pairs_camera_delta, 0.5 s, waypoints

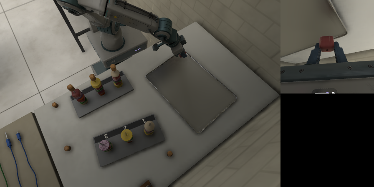R 227 -216 797, 60 22 77, -18 -90 40, 30. Base. Camera 712, -1 -40 -92

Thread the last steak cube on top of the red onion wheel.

position x=-68 y=+62 z=-76 rotation rx=+0.4 ry=+3.8 rz=+9.1 grip=-1 | base forward=+0 left=+0 turn_left=+0.0
